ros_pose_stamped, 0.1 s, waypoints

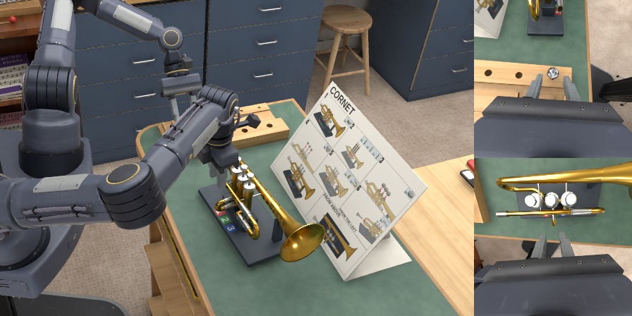R 489 45 177, 5 8 -100, 57 -82 -4, 25. L 376 350 99, 29 -60 -74, -90 -44 0, 42. Base. Camera 542 -982 1130, -1 76 -65, 99 7 7
right_pose: {position: {x: 0.4888, y: 0.0447, z: 0.1766}, orientation: {x: -0.953, y: -0.298, z: -0.035, w: 0.033}}
right_gripper: {position: 0.0255}
left_pose: {position: {x: 0.3763, y: 0.3503, z: 0.0988}, orientation: {x: 0.793, y: -0.493, z: 0.302, w: 0.191}}
left_gripper: {position: 0.0420}
base: {forward: 0.0000, left: 0.0000, turn_left: 0.000}

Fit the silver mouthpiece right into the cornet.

right_pose: {position: {x: 0.4886, y: 0.0454, z: 0.1767}, orientation: {x: -0.952, y: -0.303, z: -0.036, w: 0.035}}
left_pose: {position: {x: 0.3827, y: 0.3370, z: 0.0822}, orientation: {x: 0.792, y: -0.495, z: 0.303, w: 0.193}}
base: {forward: 0.0000, left: 0.0001, turn_left: 0.000}
